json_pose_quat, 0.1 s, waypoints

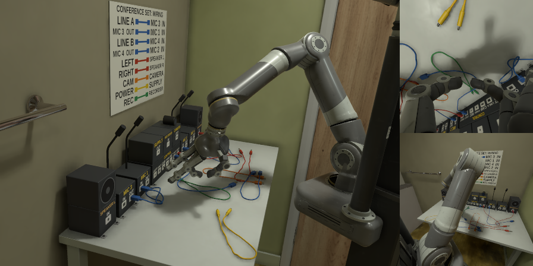R 368 385 88, 24 -3 -97, 32 95 5, 15, tips 0 -20 158, 30 124 157, 0 18 160, -30 125 157. Camera -430 1059 574, 74 -60 -30, -61 -79 7
{"arm": {"position": [0.368, 0.385, 0.088], "rotation": [0.123, 0.163, 0.979, 0.007], "gripper": 0.015, "thumb": [0.000, -0.020, 0.158], "index": [0.030, 0.124, 0.157], "middle": [0.000, 0.018, 0.160], "ring": [-0.030, 0.125, 0.157]}}

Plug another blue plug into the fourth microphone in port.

{"arm": {"position": [0.343, 0.332, 0.090], "rotation": [0.102, 0.337, 0.936, -0.021], "gripper": 0.014, "middle": [0.000, 0.018, 0.161], "ring": [-0.030, 0.124, 0.157]}}
